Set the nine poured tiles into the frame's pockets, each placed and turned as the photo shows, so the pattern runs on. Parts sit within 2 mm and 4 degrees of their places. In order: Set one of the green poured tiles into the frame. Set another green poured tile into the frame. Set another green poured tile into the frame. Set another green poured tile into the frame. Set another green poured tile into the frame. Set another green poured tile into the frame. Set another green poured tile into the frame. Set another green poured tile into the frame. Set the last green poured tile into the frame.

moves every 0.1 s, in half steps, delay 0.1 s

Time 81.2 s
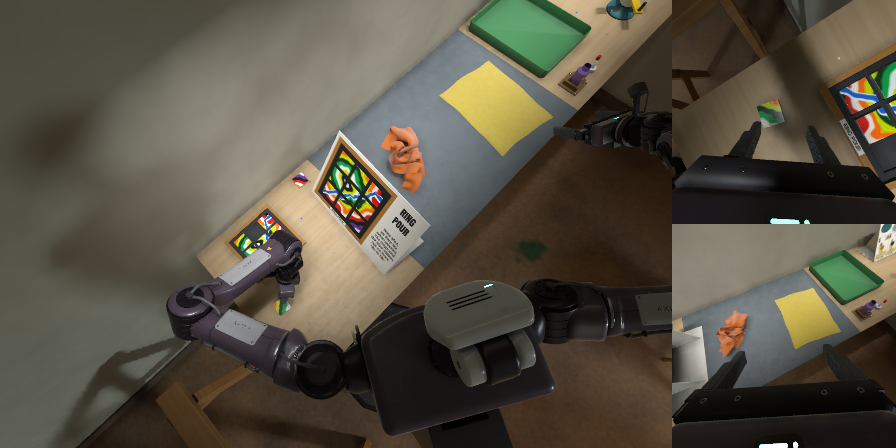C572 R648704386477573564594498535110e668659266 L442795288473594477474516595064e417687264

L490508465507468519500
L490510465509470519500
L490512469509472517500
L490516471507474515500
L491516479505482510500
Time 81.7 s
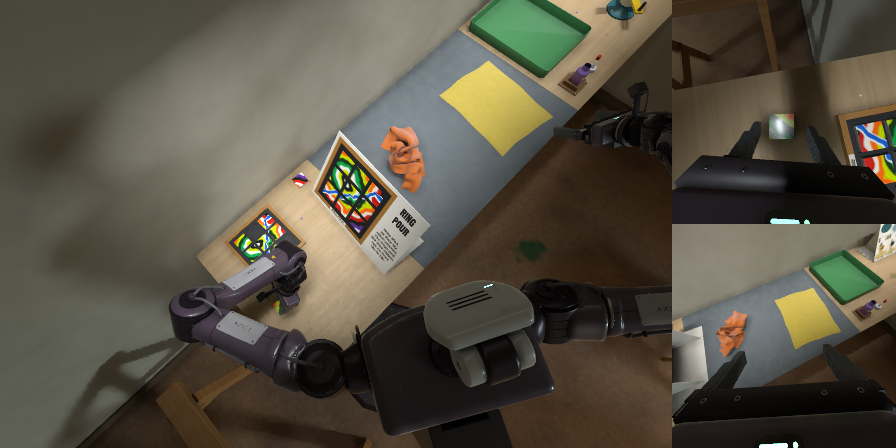C572 R648704386477573564594498535110e668659266 L439798280465590475447503585064e417691263

L495516486504490504500
L498510494502496502500
hold
L500500498
hold
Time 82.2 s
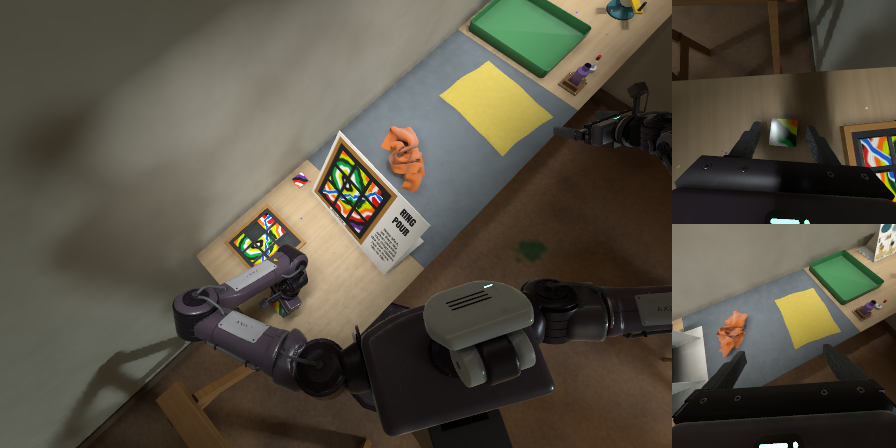C572 R648704386477573564594498535110e668659266 L439800279464590475443500582064e418692264

L498502496
L498508496
L498516498
L496528498502502498500
L496536498
L498532498
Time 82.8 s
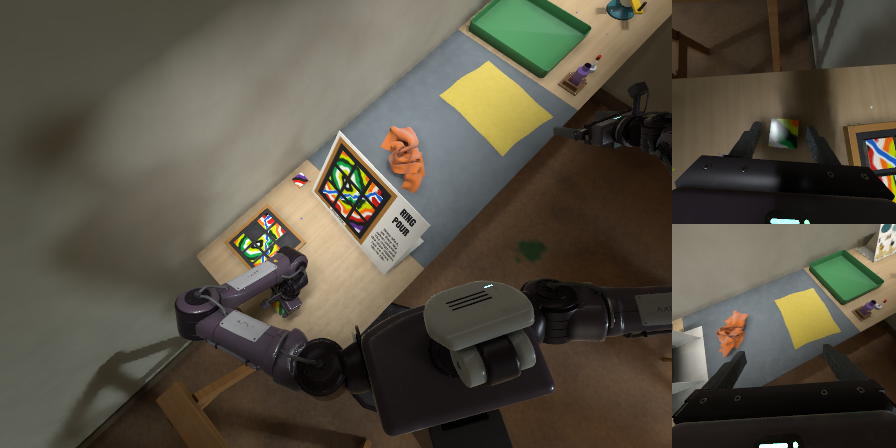C572 R648704386477573564594498535110e668659266 L439805278464590475444500583064e418695264

L500522500
L500512498
hold
hold
L498498498500500500478
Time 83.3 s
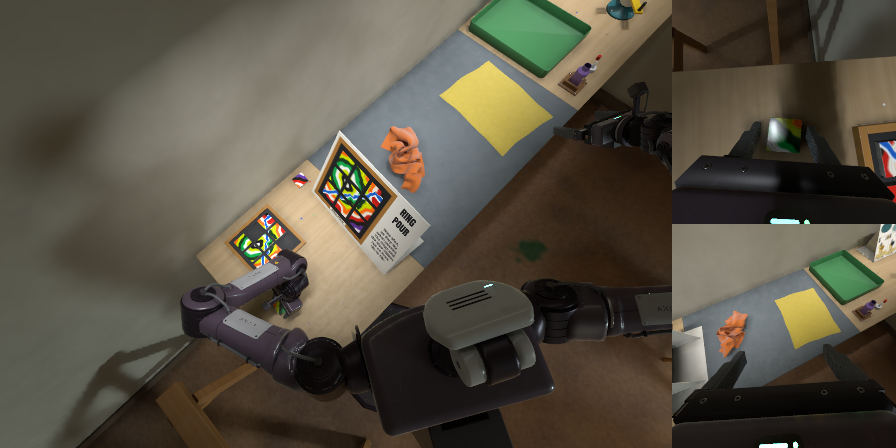C572 R648704386477573564594498535110e668659266 L439809278464590475444500583064e419696265

hold
hold
hold
L500500498
hold
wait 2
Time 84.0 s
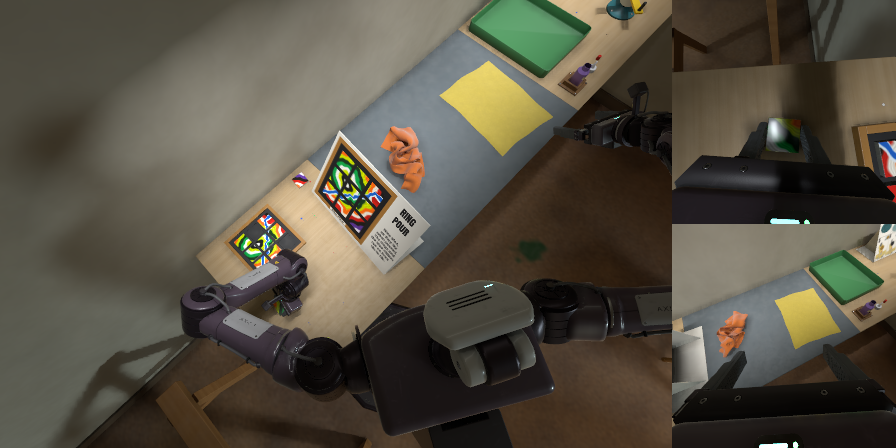C572 R648704386477573564594498535110e668659266 L439809278464590475444500583047e419696265

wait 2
L498488502
L496474506502502500500
L489462519502512500500e496476500
L482458533500524502500
L477460547500532502500
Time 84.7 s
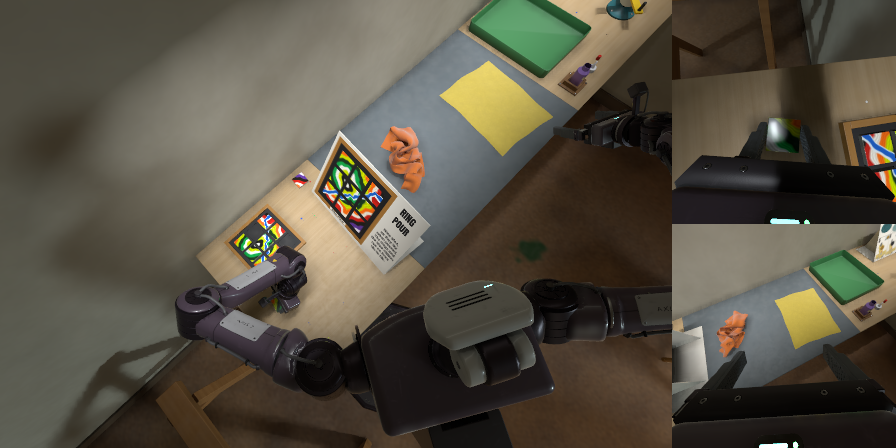C572 R648704386477573564594498535110e668659266 L437802283462590480452499588047e418692264

L472466554500538504500
L472472560502538504500
L472476564502538502500
L470480564502538502500
L470482564504538502500e498478500
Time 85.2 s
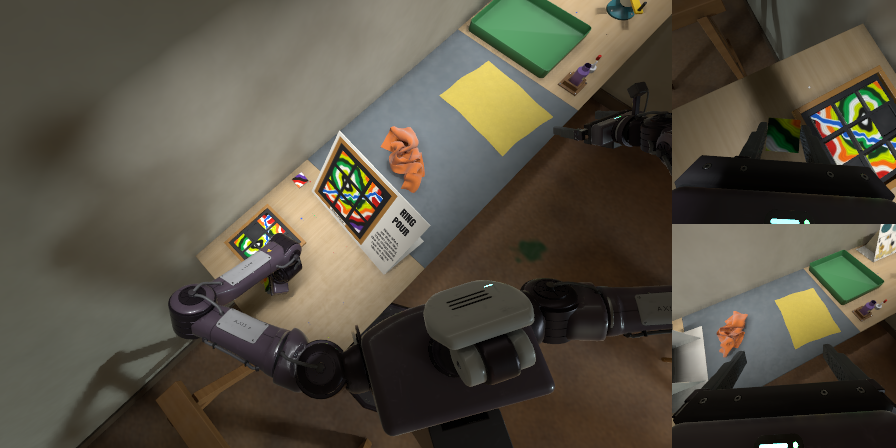C572 R648704386477573564594498535110e668659266 L429795300455589495486499599047e417687264

L471486566504538502500e498484498
L471490566502538502500e496490496
L471492566502538502500e495498490
L471494568504538502500e493502485
L471498566504538500500
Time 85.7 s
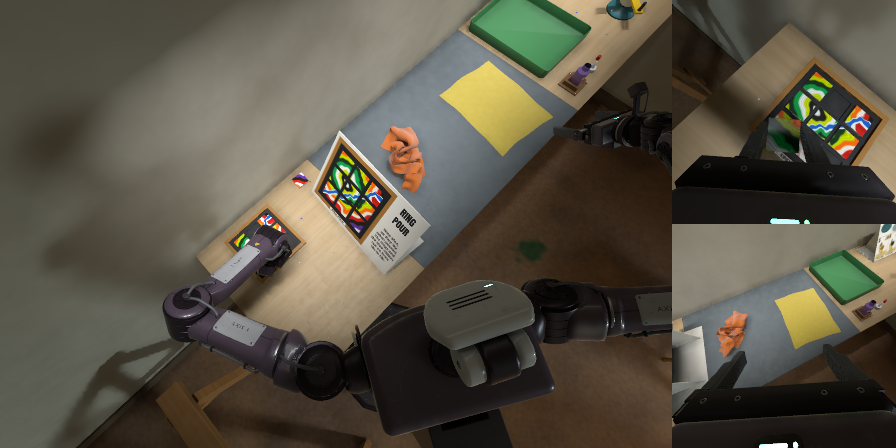C572 R648704386477573564594498535110e668659266 L421792319454588514522497597047e416685262

L472500564504540500500
L474502564504540502500
L475506566504540502500
L475512566504538500500e502510504
L476518562504538500500e505516508
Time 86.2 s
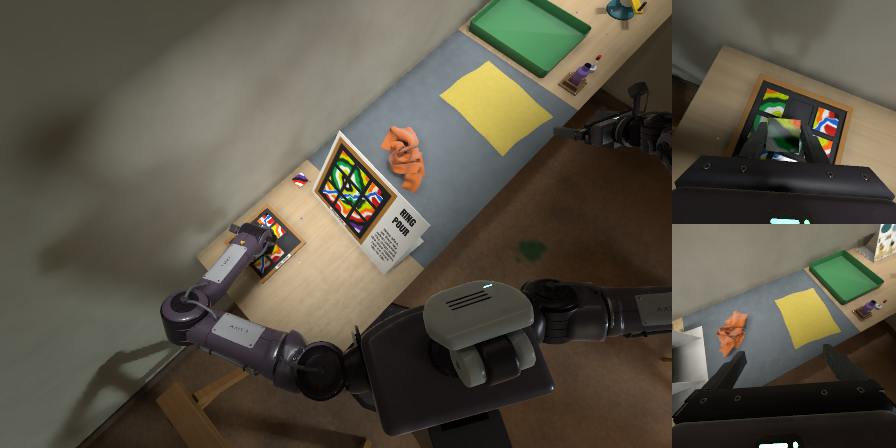C572 R648704386477573564594498535110e668659266 L413794338462587531556495583047e416685262

L480530555502534500500
L485536547502526498500
L490536527502514498500
L495530512
L500516502
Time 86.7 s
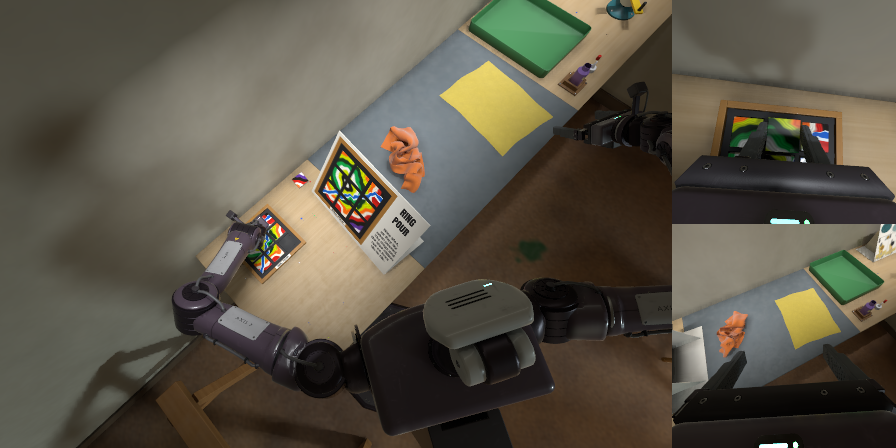C572 R648704387477573564594498535110e668659266 L409803349469587539571494570047e419690267

L502504496
hold
hold
L500506498500500502500
L500512496
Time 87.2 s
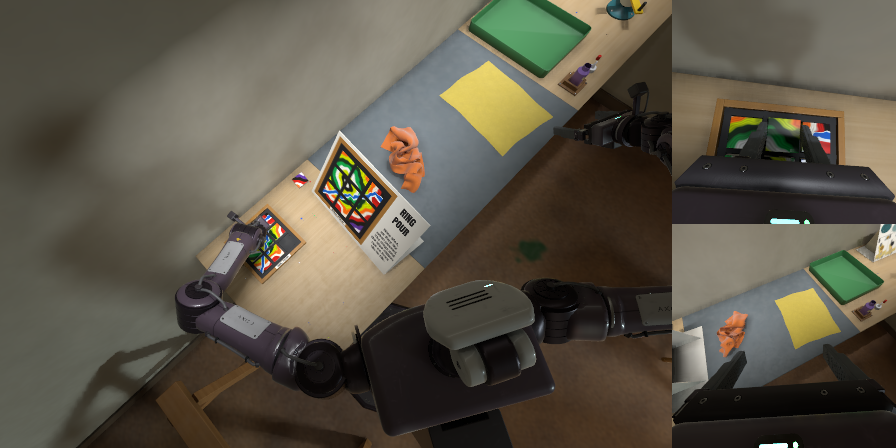C572 R648704386477573564594498535110e668659266 L410804349468586539571494570047e419690268

L500512496e502516498
L498510496e500518494
L498506496502500500500
L500502498
L500500496
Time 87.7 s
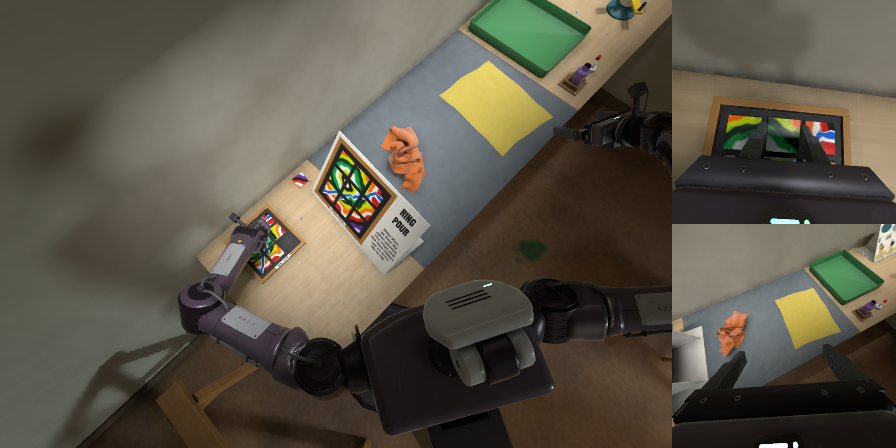C572 R648704386477573564594498535110e668659266 L410807349468586540571494570047e419693267

L500500494
L500500494
L500500494498500502500
L500502496492500501500
L500502496488500501510
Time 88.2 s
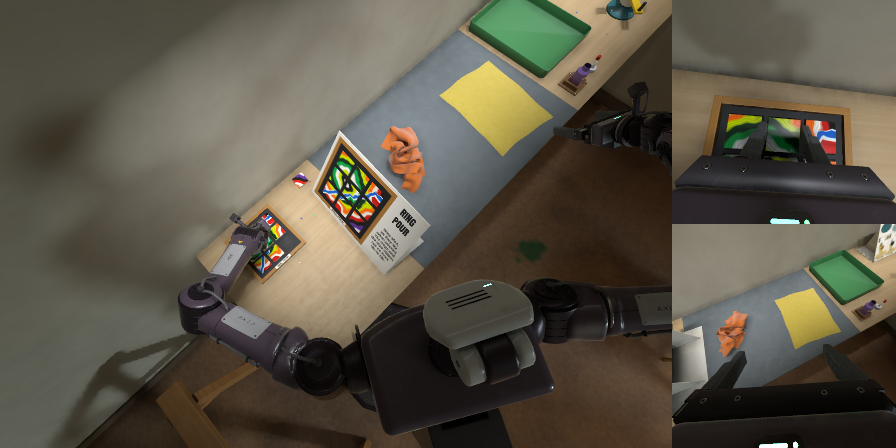C572 R648704386477573564594498535110e668659266 L410807348467587538571496570047e420693268

L500502496492500501504
hold
hold
hold
hold
hold
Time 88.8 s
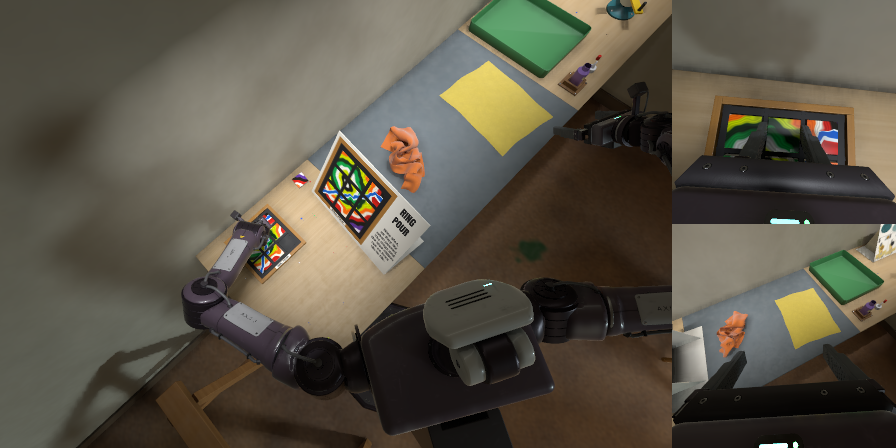C572 R648704386477573564594498535110e668659266 L410807348467588535571499570047e421694270

hold
hold
hold
hold
hold
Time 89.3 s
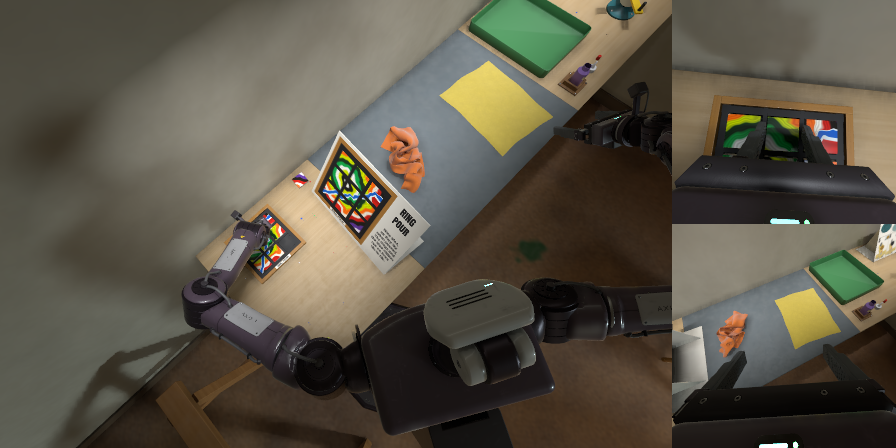C572 R648704386477573564594498535110e668659266 L410807348467588535571499570051e421694270

L498486496
L500472498
L511454515500506500500
L528444536500516502500
L542448559502522504500
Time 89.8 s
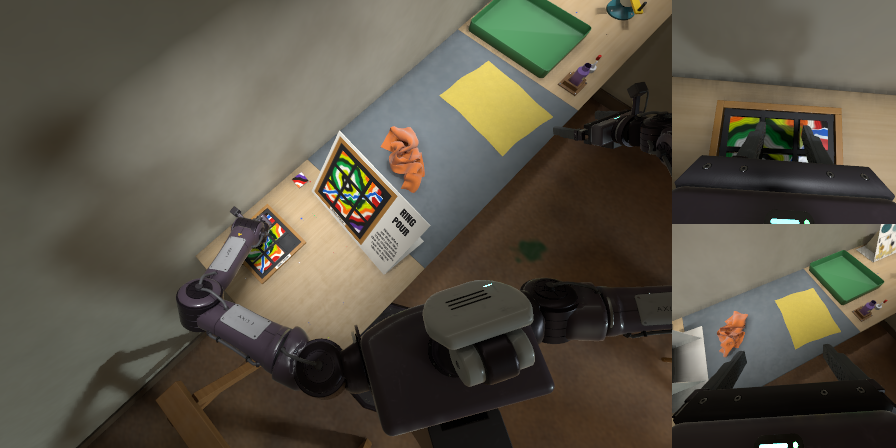C572 R648704386477573564594498535110e668659266 L413798352468587537575500566051e420690269

L553460574502526504463
L559472580502528502500e530492554
L562480584504530502500
L565490583504530504500
L565498583504530504500
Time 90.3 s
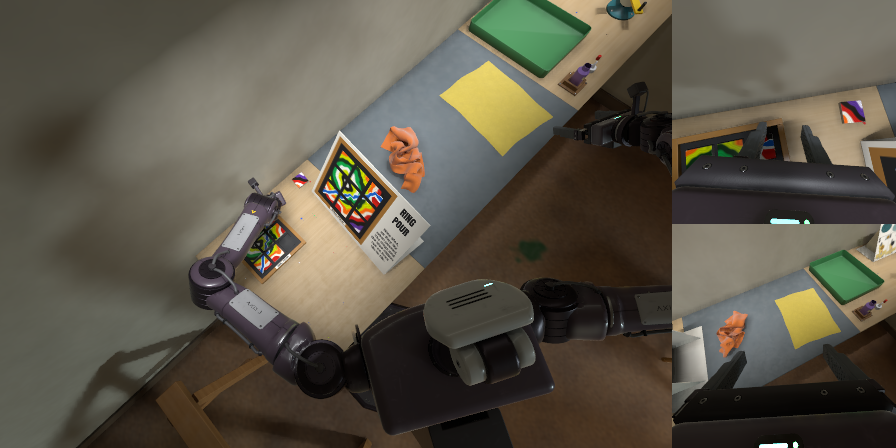C572 R648704387477573564594498535110e668659266 L429792375476586546590501544034e428689282

L563508580504530502500
L559520576504528502500
L552534564504524502500
L539542549504518500500
L520538527502510500500
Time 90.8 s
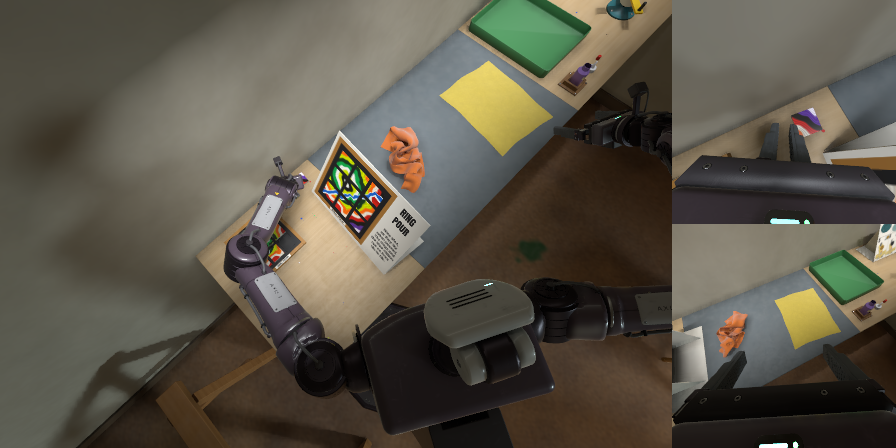C572 R648704387477573564594498535110e668659266 L444799395487584553598502521014e444697296

L507528509
L500514498
hold
hold
hold
